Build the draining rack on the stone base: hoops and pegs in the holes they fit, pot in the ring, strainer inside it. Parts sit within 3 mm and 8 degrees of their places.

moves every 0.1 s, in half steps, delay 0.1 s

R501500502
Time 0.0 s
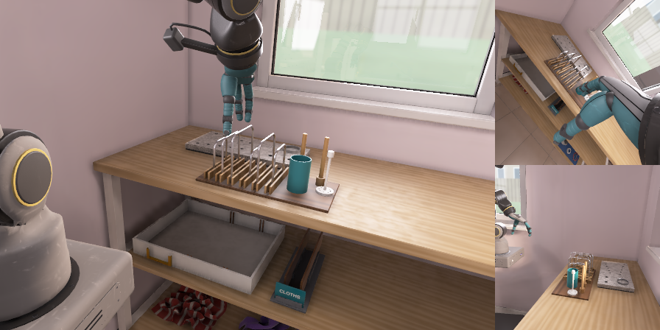C521 R500533384500600500521500598081t513490603i518589604m503590605e440481305

R501494502
R501480502e500482500
R501462502e500464500
R501448502e500450500
R501440502e500448500
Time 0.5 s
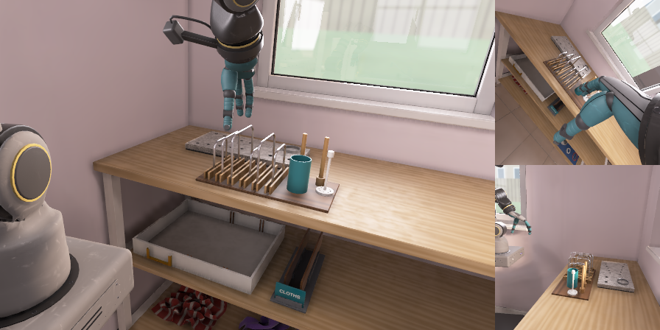C521 R500528384500600500521500598081t513490603i518589604m503590605e440476305

R500442503e500448500
R500450503e500448500
R500466503e500452500
R501482502
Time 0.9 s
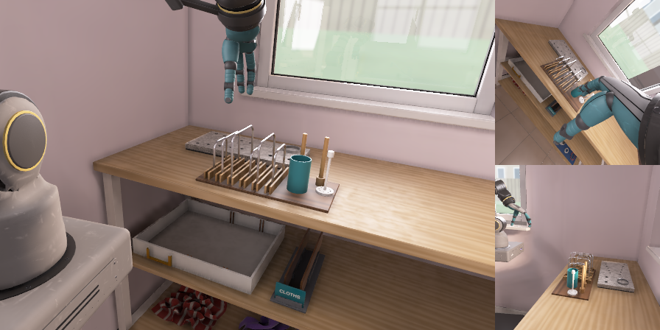C521 R500519384500600500521500598081t513490603i518589604m503590605e440467305

hold
hold
hold
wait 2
Ri501500500m501500500
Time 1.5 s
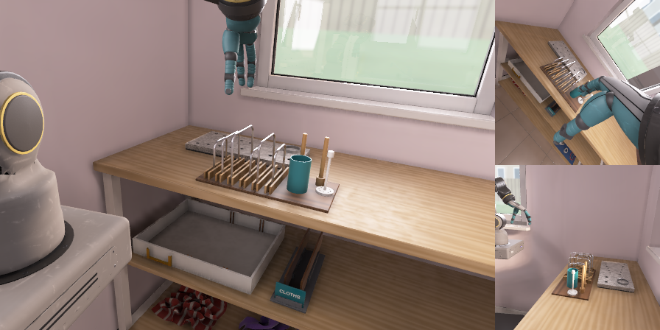C521 R500517384500600500521500598081t513490603i519589604m504590605e440465306

Ri502500500
Rm502500500
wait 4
R498496504492490493500t500504501i500493501m500496500
R495492504485480486500t500509501i500487501m500490500
R493492508479472481500t500511501i500486501m500488500
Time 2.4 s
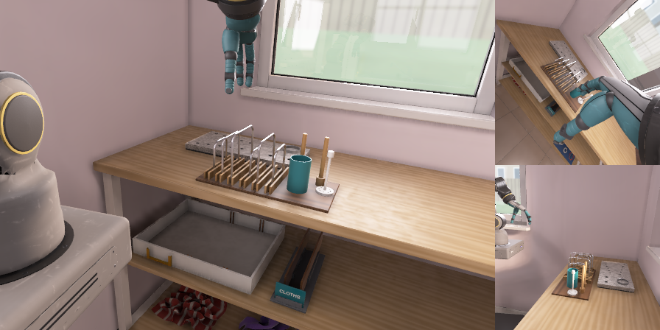C521 R500517384504600497516503599078t513493604i520582605m505586605e440465306

R491494509479468481500t500513500i500489500m500488500
R493498510478466484500t500511500i500489500m500488500
R491502511479466485500t500512500i500489500m500488500
R491506514479466488500t500513500i500489500m500488500
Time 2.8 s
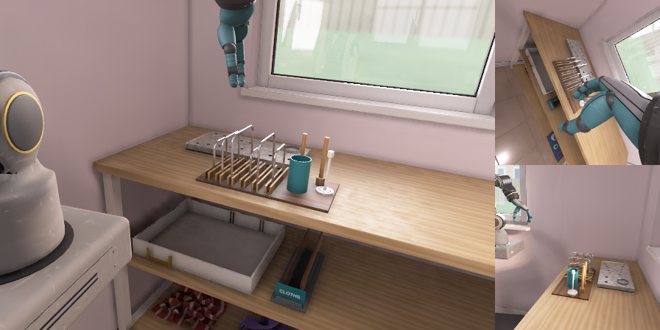C521 R499516385516598486497515599050t513507605i520568606m505571605e441464310

R492508516479464491500t500512500i500488500m500488500
R492514516481464494500t500511500i500488500m500488500
R491516519480462497500t500510500i500494500m500489500
R490520520482462499500t500503500i500496500m500495500
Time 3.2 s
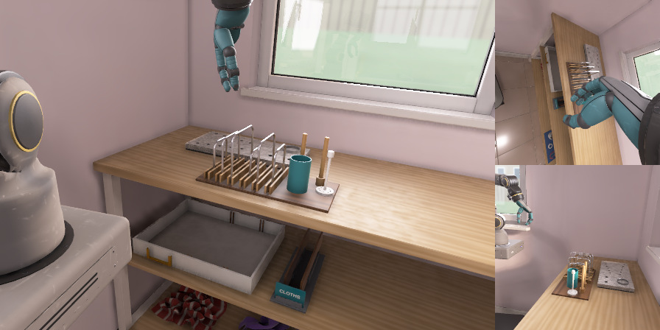C521 R497518387525595478477527593023t513520605i520555606m505557606e443462315

R490522520483462500500t500504500m500496500
R490526520485462503500t500501499i500497499m500499499
R490528520486460505500t501508497i500495498m500495498
R490530520489460508500t500501500i500499500m500499500
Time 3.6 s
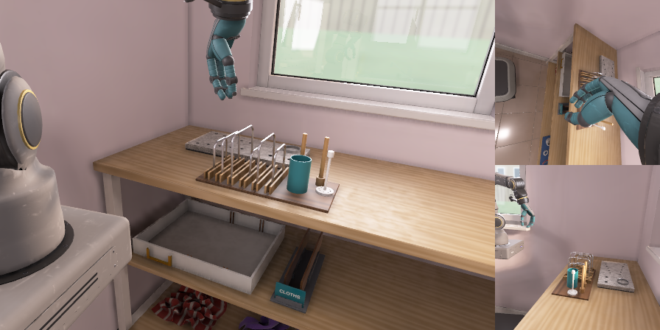C521 R495523391529593476455536582015t513524604i520552605m505553605e445460325

R489532518490460510500t500505499i500498499m500497499
R490532520494462512500t500509498i499496499m500496499
R488530521497462512500t500499501i500502501m500501501
R489530523499462513500i500503501m500503501
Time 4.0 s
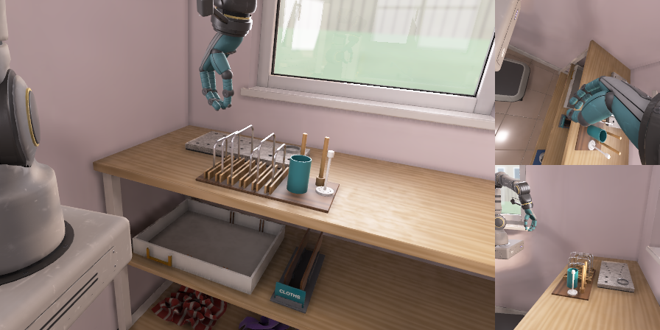C521 R493528394528593478435536567005t513531603i519549604m505549604e438460343

R488534521500460517500i501504501
R487536519503462520500
R487534519505462521500
R486530518508464521500
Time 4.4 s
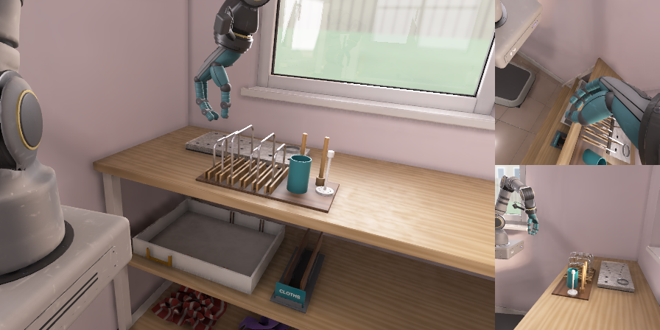C521 R491534398522596485417527550015t513525605i520553605m505553605e437463358

R486528518511466522500
R486526518514468522500
R486524518514468522500
R486520518517470523500
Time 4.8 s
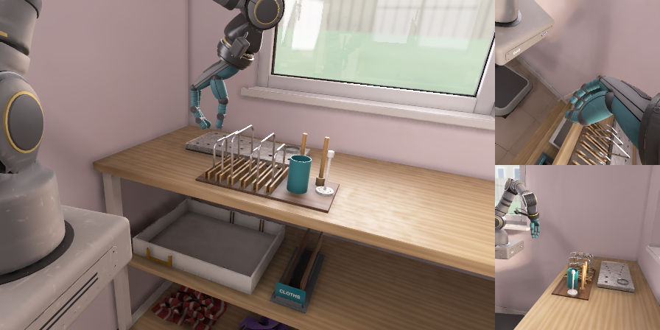C521 R487539401511599496406512533015t513525605i520553605m505553605e441467365

R487516517518472521500
R492510513513482515500
R498504507508490507500
R498502501
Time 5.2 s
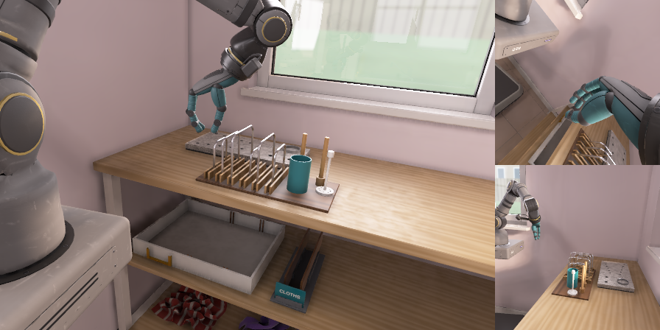C521 R485541404501600505402500521015t513525605i520553605m505553605e444469368

hold
hold
hold
B506501498
B516504495
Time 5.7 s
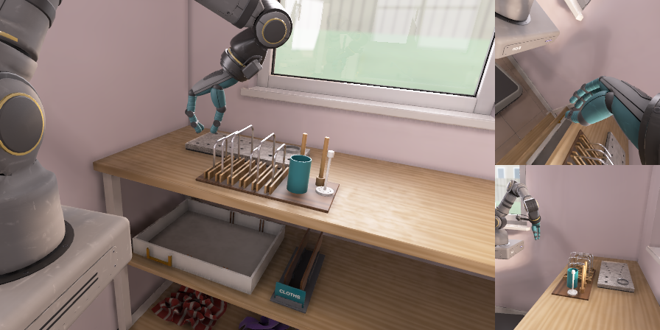C521 R485541404501600505402500520015t513525605i520553605m505553605e444469369

B528507491
B538509488
B548511485
B555512483
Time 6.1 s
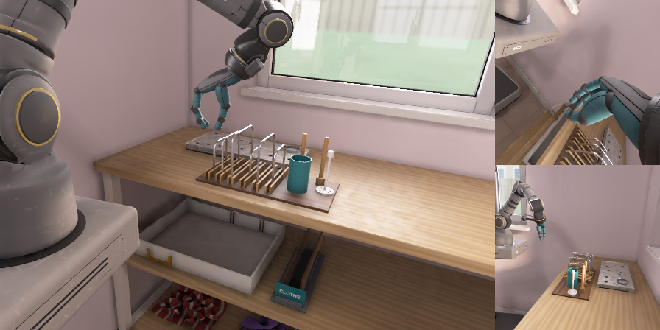C521 R488541416501600505403500523015t513525605i520553605m505553605e446469384

B560513481
B564514480
B565514479
B564514480
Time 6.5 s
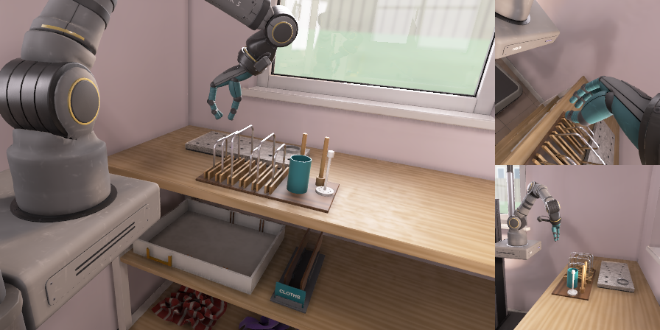C521 R493541439502600505404500529015t513525605i520553605m505553605e450469410

B560513481
B555512483
B547511485
B538509488
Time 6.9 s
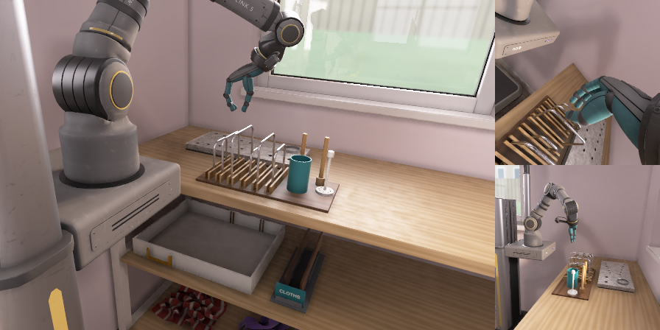C521 R500541462502600505406500534015t513525605i520553605m505553605e455469434

B527506491
B516504495
hold
hold
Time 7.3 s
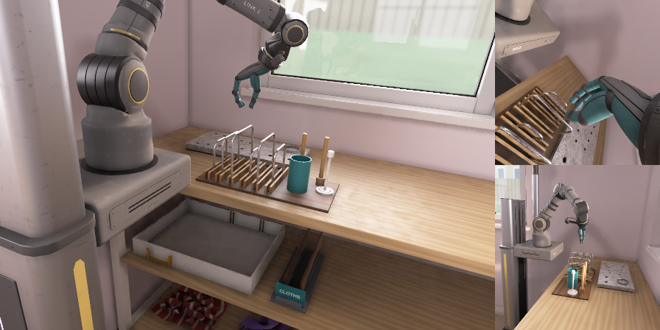C521 R503542471502600505407500536015t513525605i520553605m505553605e457469441

R500498497
hold
hold
R500512503
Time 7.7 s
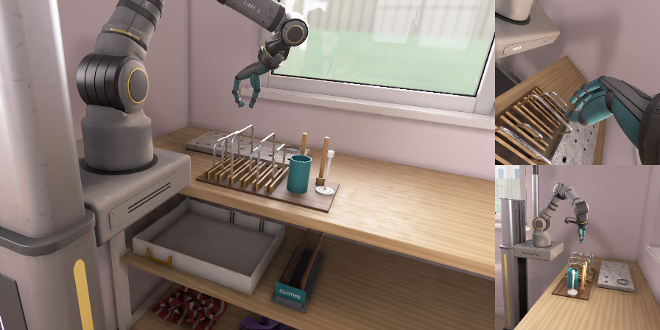C521 R503541470502600505407500536015t513525605i520553605m505553605e457469441

R499526504
R497548509500502500500
R494564511
R496572510500502500500
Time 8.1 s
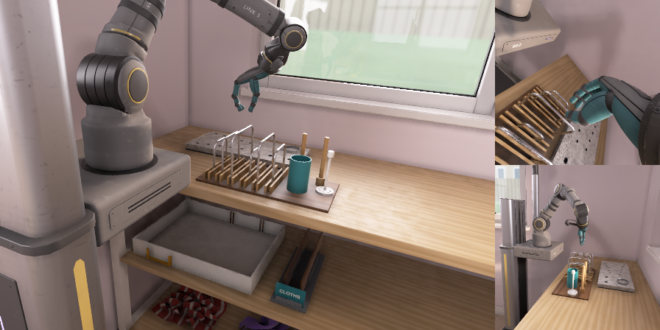C521 R503547471502600505407500536015t513525605i520553605m505553605e458471444

R497568506500502500500
R500552503
R500536503
R500518500
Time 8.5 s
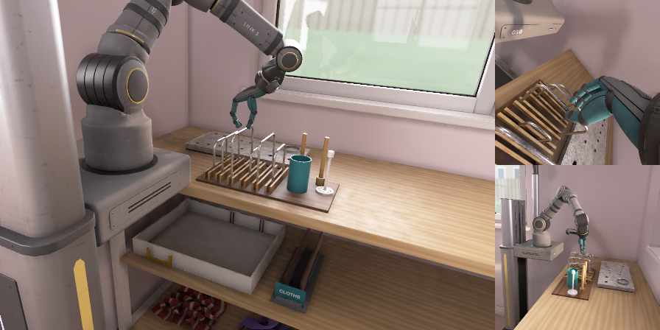C521 R502558472502600505407500537015t513525605i520553605m505553605e460474447

R500508500
hold
hold
hold
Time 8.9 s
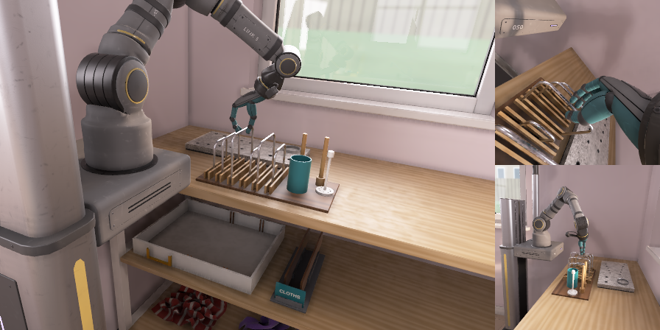C521 R502560472502600505407500537015t513525605i520553605m505553605e460475447

hold
Rt499502500i499498500m499498500
Rt500505499i499496499m499496498
hold
Rt501505499i499496499m499496498
Rt500505499i499496498m499496498
Rt500504499
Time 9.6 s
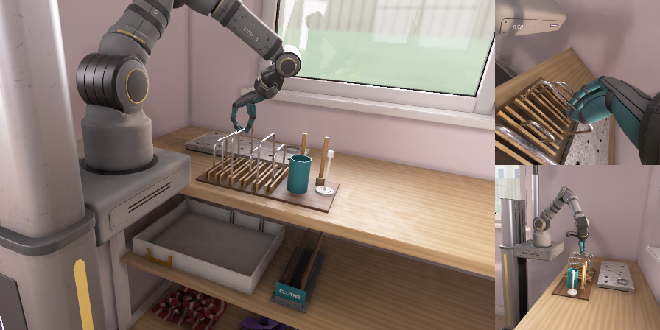C521 R502560472502600505407500537004t513531604i519547604m504548603e460475447

Rt500504499i499496498m500496498
Rt500504499
Ri499496498m500496498
Rm500497498
hold
Ri500496498m500498499
hold
R500496500
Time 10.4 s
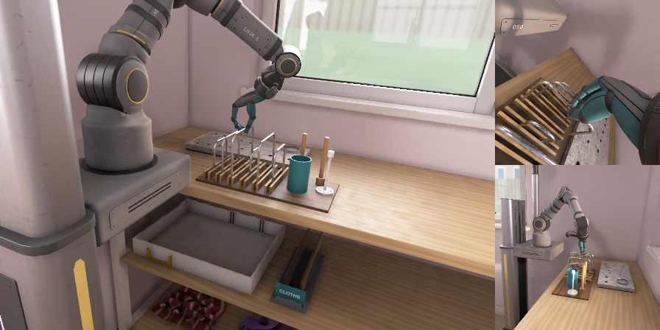C521 R502560472502600505407500537002t513531604i518545602m503546601e460475447

R500486500e494498500
R500472500e490494496
R500454500
R500436500
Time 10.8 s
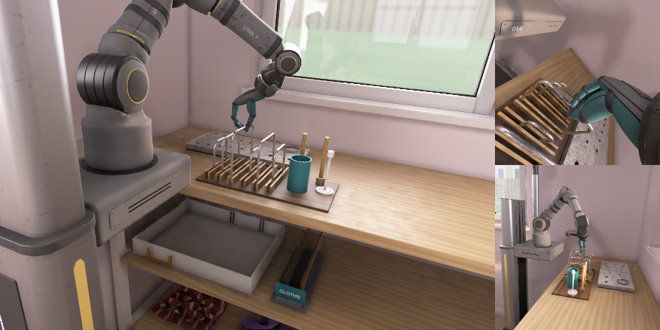C521 R502557472502600505407500537002t513531604i518545602m503546601e459474447

R501412499
R503392500
R500380500
R500378503e483476466
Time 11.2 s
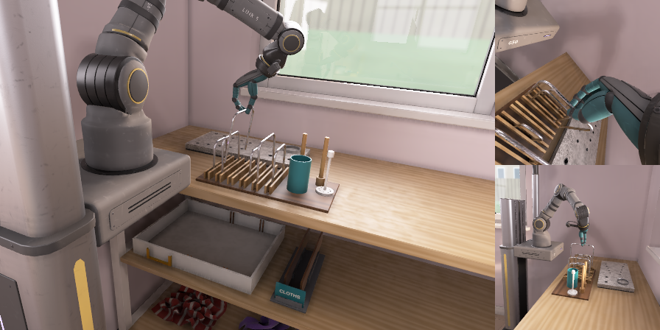C521 R502541472502600505407500537002t513531604i518545602m503546601e456468440

R489386520e483484478
R476402544
R460436573
R447470594501500501500
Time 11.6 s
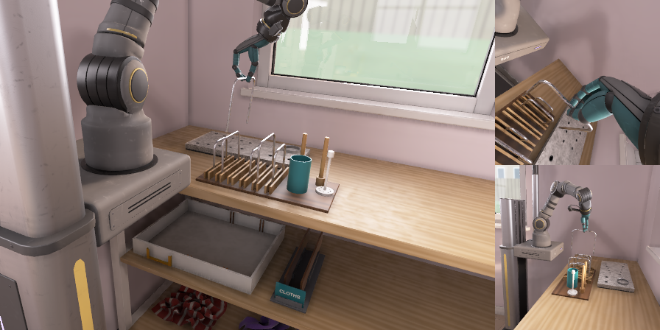C521 R500522477502600505407501537002t513531604i518545602m503546601e453466437

R440492607
R437500610
R437500610
R437502610
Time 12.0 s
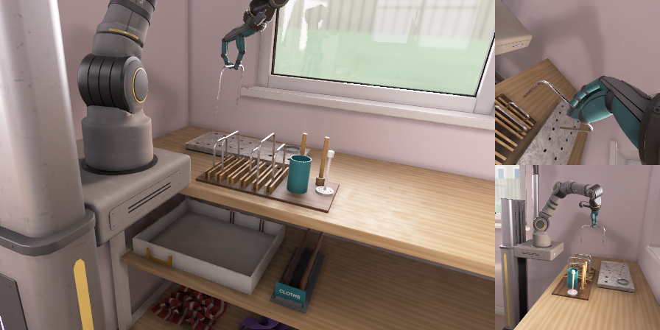C521 R489520495502600505407500537002t513531604i518545602m503546601e450468442

R439502611503500500500e485528547
R440502609e486532551
R440502609e491538552
R440502607
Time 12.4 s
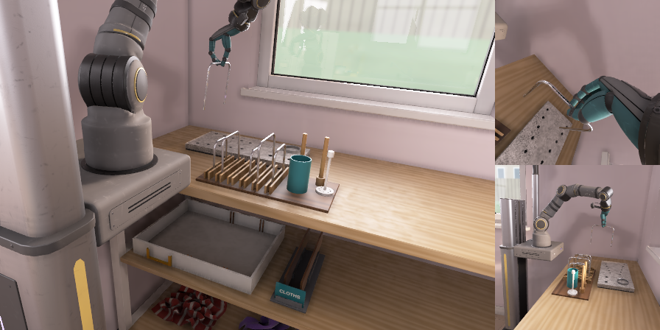C521 R478520514502600505407500537002t513531604i518545602m503546601e448474450

R446502598
R454500584503500500500
R468500561
R479500541
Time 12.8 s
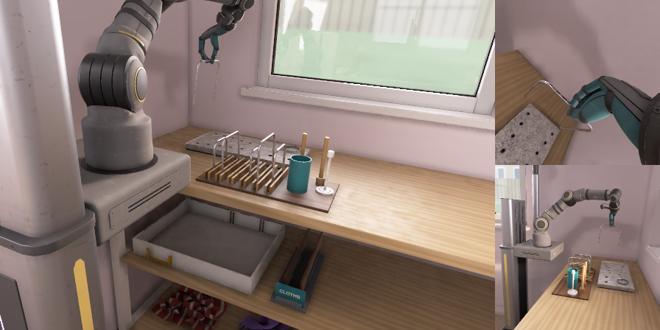C521 R469520531502600505407500537002t513531604i518545602m503546601e449481458

R487500521
hold
hold
hold
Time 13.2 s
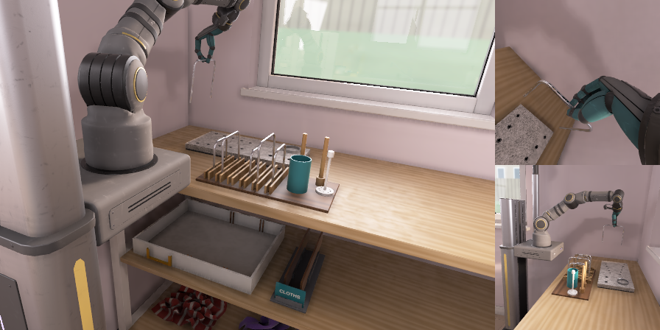C521 R466520535502600506407500537002t513531604i518545602m503546601e450483460

hold
hold
R503498500
R506498500
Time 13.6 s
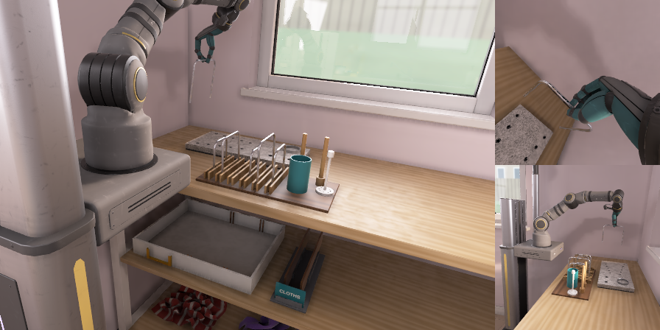C521 R466520535502600506407500537002t513531604i518545602m503546601e450483459

hold
hold
hold
R503512506499500496500
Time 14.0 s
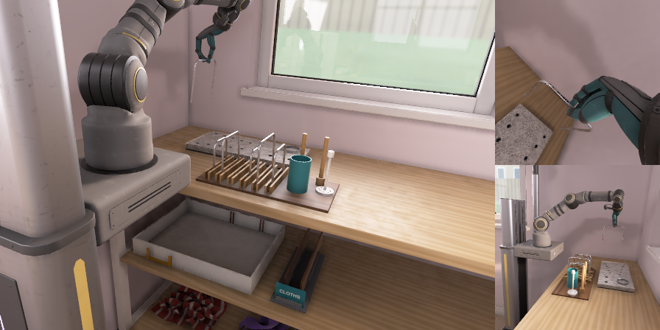C521 R467520535502600506407500537002t513531604i518545602m503546601e450483460

R504530516499500493500
R506558528497500486500
R507582535497500483500
R509602531498500484500
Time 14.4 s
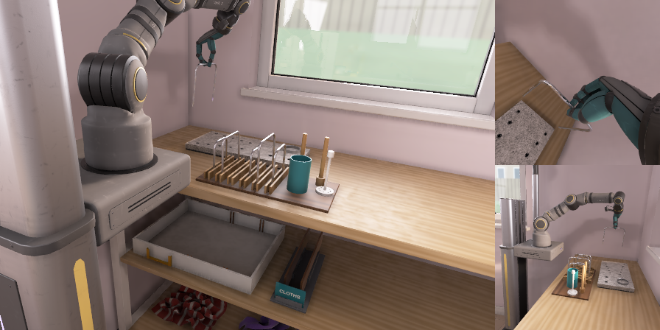C521 R468527538508600505407505537002t513531604i518545602m503546601e450487463

R509610525498500490500e488540524
R506606514
R504594507
R503570503
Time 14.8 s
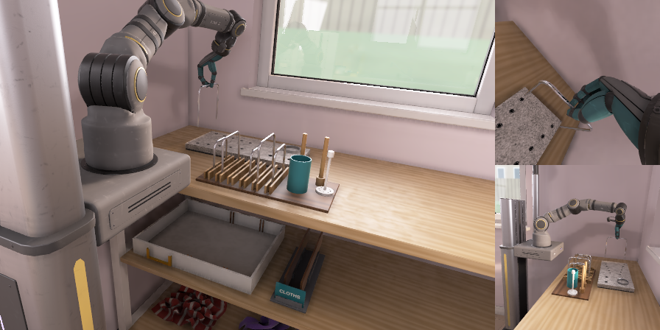C521 R469546543513599504408511537002t513531604i518545602m503546601e449494467

R501546501
R500524500
hold
hold
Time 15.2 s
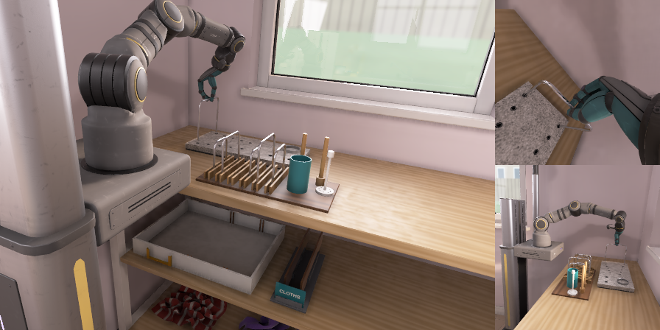C521 R469554543514599504408511537002t513531604i518545602m503546601e448495468

hold
R503500497501502499500
hold
R504502499500502500500
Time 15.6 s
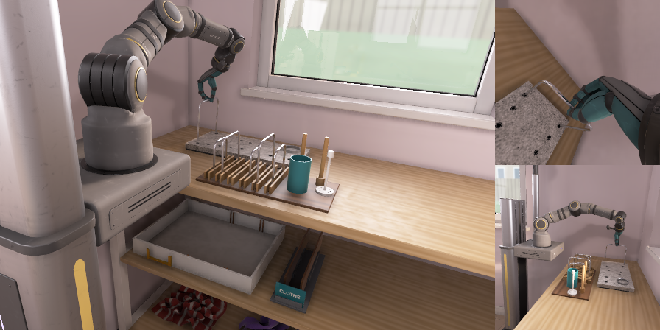C521 R469554543514599504408511538002t513531604i518545602m503546601e448495467

R504502499500502500500
R504508499
R501508499500502500500
hold
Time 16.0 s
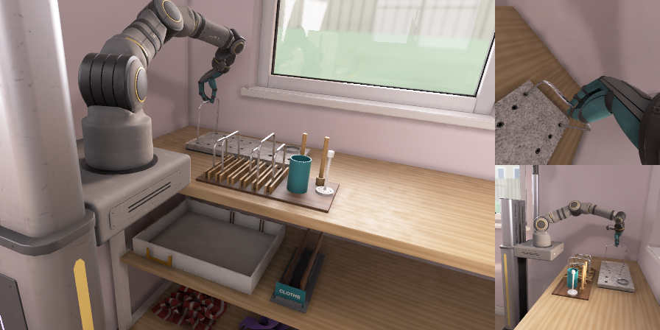C521 R470555543514599504409512539002t513531604i518545602m503546601e448495468

R501502499
R501500499
hold
hold
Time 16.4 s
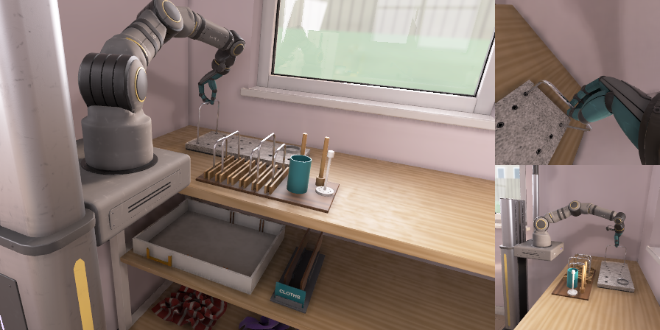C521 R470556543514599504409511539002t513531604i518545602m503546601e448495468

hold
R497506500500498500500
R493512501500496500500
R492518503500492500500
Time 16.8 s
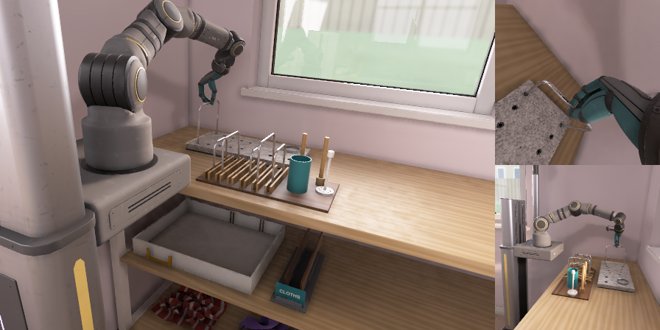C521 R469557543514599504408512538002t513531604i518545602m503546601e448495468

R493518501500492500500
R497514500500492500500
R500510500
hold
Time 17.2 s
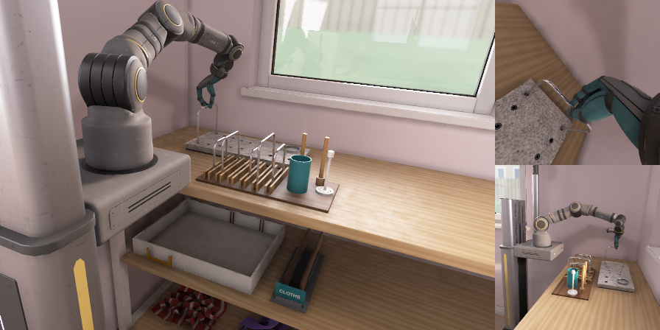C521 R468560543514599504407512534002t513531604i518545602m503545601e448497469

R501502499
hold
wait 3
Rt499497500i500502500m500502500
Rt500498500
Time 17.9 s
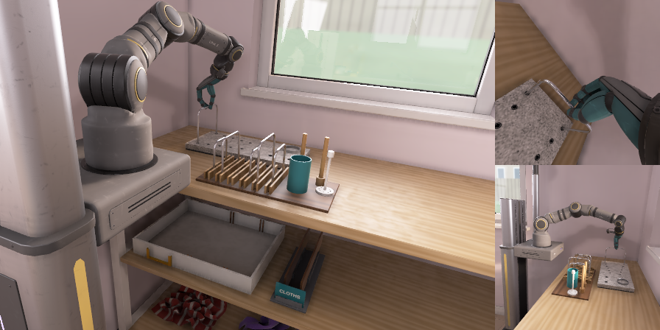C521 R468561543514599504407512534003t513530604i518545602m503546601e448497469

hold
Rt500497500i499502500m500502500
Rt500498500i500503501m500503501
Ri500504501m500504502
Ri500501500m500502501
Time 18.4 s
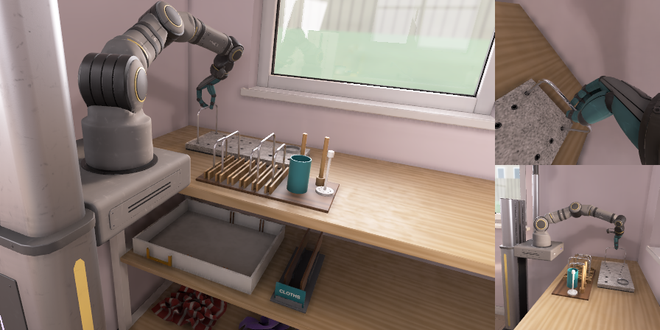C521 R468561543514599505407512534010t512527604i518549603m503550602e448497469

Ri500499500m500501501
Rm500500501
Ri500498500
Ri500499500
Rm500501501
hold
